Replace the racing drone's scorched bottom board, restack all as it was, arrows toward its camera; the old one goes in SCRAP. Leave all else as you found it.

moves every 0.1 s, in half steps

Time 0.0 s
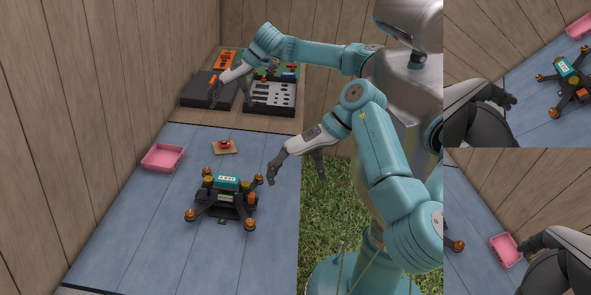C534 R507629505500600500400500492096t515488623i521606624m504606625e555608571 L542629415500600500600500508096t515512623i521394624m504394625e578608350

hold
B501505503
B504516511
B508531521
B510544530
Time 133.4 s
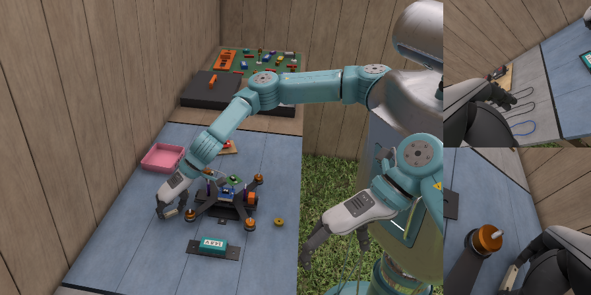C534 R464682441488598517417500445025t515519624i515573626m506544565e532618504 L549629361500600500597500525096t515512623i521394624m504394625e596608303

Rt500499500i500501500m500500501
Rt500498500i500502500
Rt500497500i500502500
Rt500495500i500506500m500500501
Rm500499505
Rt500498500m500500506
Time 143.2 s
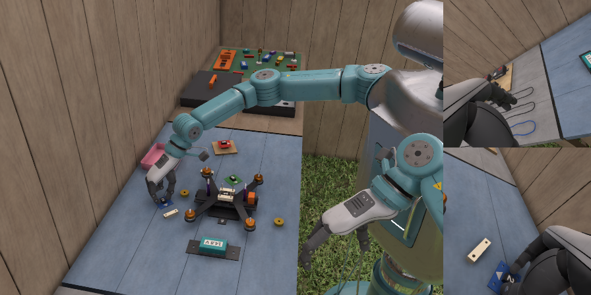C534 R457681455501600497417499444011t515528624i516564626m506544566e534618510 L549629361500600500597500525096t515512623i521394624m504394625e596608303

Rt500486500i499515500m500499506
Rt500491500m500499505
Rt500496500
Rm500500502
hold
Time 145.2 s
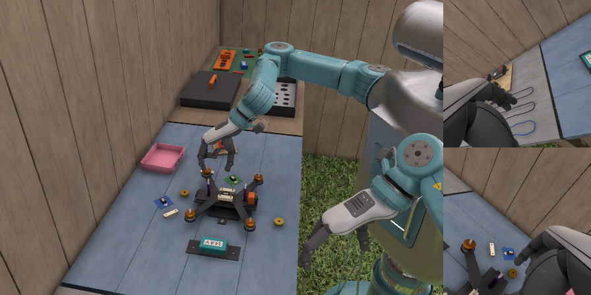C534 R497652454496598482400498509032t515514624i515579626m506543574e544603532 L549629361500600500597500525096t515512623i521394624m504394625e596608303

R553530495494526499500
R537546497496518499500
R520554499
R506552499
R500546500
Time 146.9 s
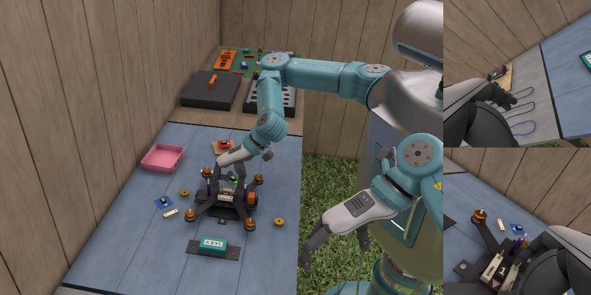C534 R504670453495598480402499520024t515518625i515573626m506543574e543612530 L549629361500600500597500525096t515512623i521394624m504394625e596608303

Rt500503500i501495499m500500499
Rt500507499i501493498m500500497
hold
R500498500t501509499i501492499m500500497
R500494500m500500497
R500488500t501508499m500500497
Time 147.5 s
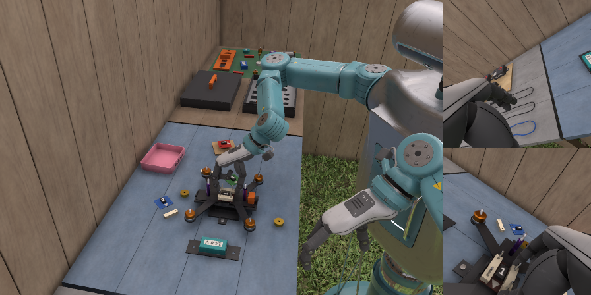C534 R504670453495598480402499520023t515519625i515572626m506543570e543612530 L549629361500600500597500525096t515512623i521394624m504394625e596608303

R500480500m500500497
R500476500
R500474500m500500497
R500474500
R500474500
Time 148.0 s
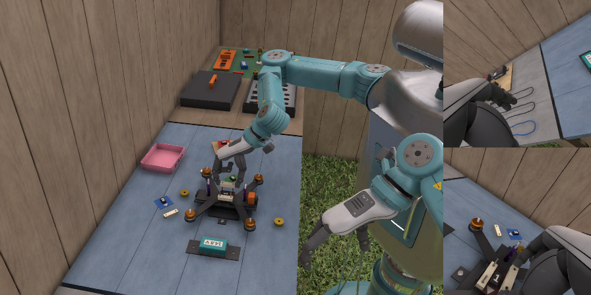C534 R504664453495598480402499520023t515519625i515572626m507543566e543609530 L549629361500600500597500525096t515512623i521394624m504394625e596608303

R495474503m500501498
R486472510500496500500
R467476522500490500500
R442488536500482500500
R423502548500476500500e526490530
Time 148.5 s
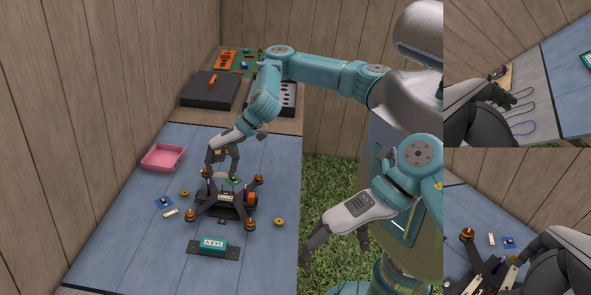C534 R497658458496598480401499512024t515519625i515572626m507544564e546607534 L549629361500600500597500525096t515512623i521394624m504394625e596608303

R413514554500472500500
R413526556500472500500
R415540555500472500500
R424550548500476502500
R438560540500480502500
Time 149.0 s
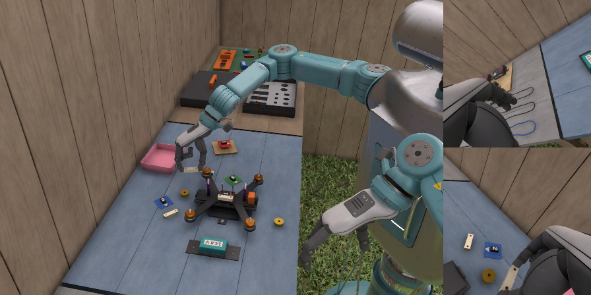C534 R475666471502598480401499488024t515519625i515572626m507544564e549608537 L549629361500600500597500525096t515512623i521394624m504394625e596608303

R458568526500486500500
R480568513
R495558503500498502500
R500540500
R500522500
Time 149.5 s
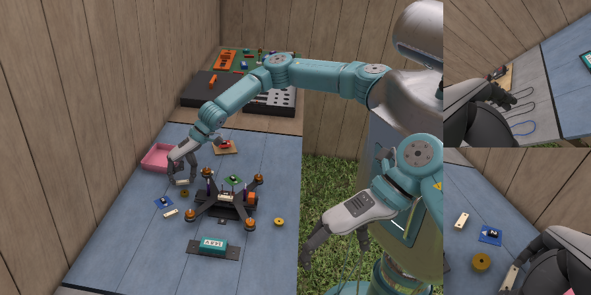C534 R469681475503598479402499481024t515519625i515572626m507544564e546614534 L549629361500600500597500525096t515512623i521394624m504394625e596608303

Re496496497
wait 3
Rt500504499i500496499
Rt500499500i500499500
R500498500i500501500
Rt500499500i500502500
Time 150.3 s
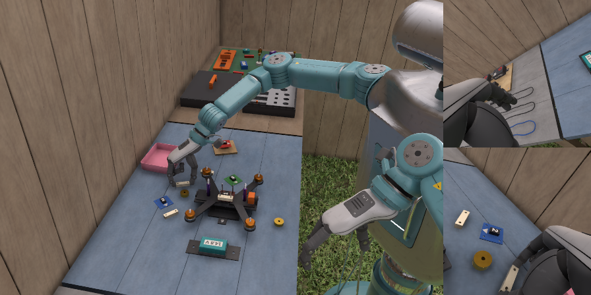C534 R469682475503598479402499482026t515518625i515573626m507544564e546613533 L549629361500600500597500525096t515512623i521394624m504394625e596608303

Rt500498500i500503500
Rt500497500i500503500
Rt500495500i500506500m500499504
Rt500498500m500500506
Rm500499507
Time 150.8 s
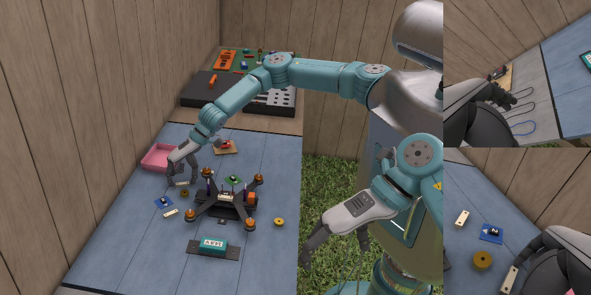C534 R469682475502598479402499482032t515514625i515579626m507544569e546613533 L549629361500600500597500525096t515512623i521394624m504394625e596608303

Ri500501500m500500506
R500492500
R500480500
R500462498m500500501
R502450498
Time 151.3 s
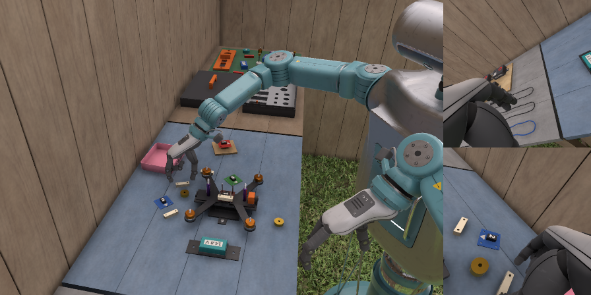C534 R469676475502598479402498482032t515514625i515580626m506544574e547612534 L549629361500600500597500525096t515512623i521394624m504394625e596608303

R514440488506504499500
R533432468512510500500
R552432449518518501500
R566440437524522501500e476468472
R571450429528524502500e461468450
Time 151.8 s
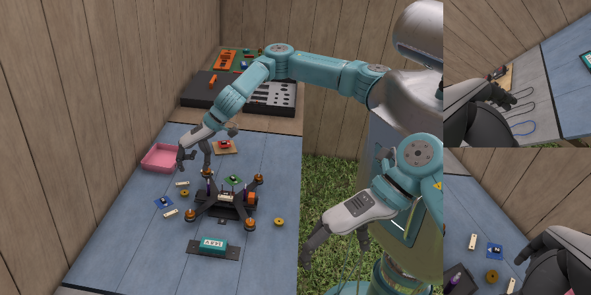C534 R481659464500600494400499495032t515514625i515580626m506543574e545605533 L549629361500600500597500525096t515512623i521394624m504394625e596608303

R575462426528526500500e450470428
R575472426529526498500
R573482428529526496500
R564496436525522495500
R549514450519516497500
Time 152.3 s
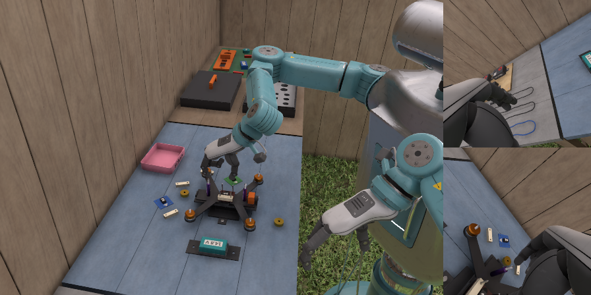C534 R499654447502598517401499517032t515514625i515580626m506543574e532600510 L549629361500600500597500525096t515512623i521394624m504394625e596608303

R530532472511510495500
R512546488505504497500e492516473
R502552498
R500550500500500500500
R500542500
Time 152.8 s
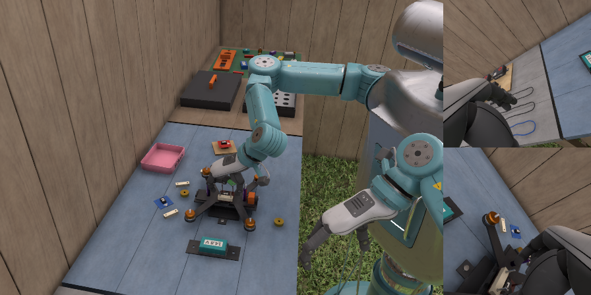C534 R502666445504598521402500520032t515514625i515580626m506543574e530605502 L549629361500600500597500525096t515512623i521394624m504394625e596608303

R500534500
R500522500
hold
hold
hold
Rt500505500i500494500
